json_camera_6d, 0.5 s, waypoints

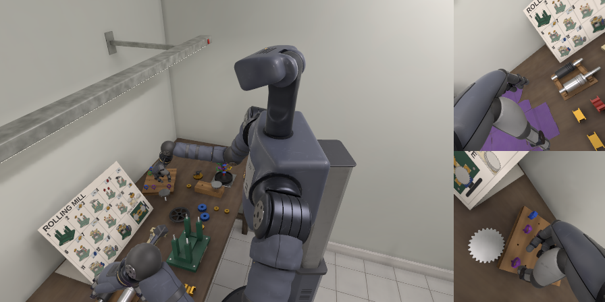R -323 155 1394, 27 73 62, -96 14 26, 16, tips 15 25 124, 15 68 125, 7 44 74, -10 40 66, -21 39 60. L -270 367 699, -1 84 55, 96 17 -24, 96, tips 15 12 123, 21 -106 124, 4 -106 125, -13 -107 122, -28 -104 102. Base. Camera 981, 1 -84 -55
{"right": {"position": [-0.323, 0.155, 1.394], "rotation": [-0.101, 0.665, -0.740, -0.956, 0.140, 0.256], "gripper": 0.016, "thumb": [0.015, 0.025, 0.124], "index": [0.015, 0.068, 0.125], "middle": [0.007, 0.044, 0.074], "ring": [-0.010, 0.040, 0.066], "little": [-0.021, 0.039, 0.060]}, "left": {"position": [-0.270, 0.367, 0.699], "rotation": [0.296, -0.523, 0.799, 0.955, 0.169, -0.243], "gripper": 0.096, "thumb": [0.015, 0.012, 0.123], "index": [0.021, -0.106, 0.124], "middle": [0.004, -0.106, 0.125], "ring": [-0.013, -0.107, 0.122], "little": [-0.028, -0.104, 0.102]}, "base": [0.000, 0.000, 0.000]}

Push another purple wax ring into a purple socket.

{"right": {"position": [-0.313, 0.184, 1.418], "rotation": [-0.101, 0.665, -0.740, -0.956, 0.140, 0.256], "gripper": 0.016, "thumb": [0.015, 0.025, 0.124], "index": [0.015, 0.069, 0.125], "middle": [0.007, 0.043, 0.074], "ring": [-0.010, 0.040, 0.066], "little": [-0.022, 0.039, 0.059]}, "left": {"position": [-0.270, 0.367, 0.699], "rotation": [0.296, -0.523, 0.799, 0.955, 0.169, -0.243], "gripper": 0.096, "thumb": [0.015, 0.012, 0.123], "index": [0.021, -0.106, 0.124], "middle": [0.004, -0.106, 0.125], "ring": [-0.013, -0.107, 0.122], "little": [-0.028, -0.104, 0.102]}, "base": [0.000, 0.000, 0.000]}
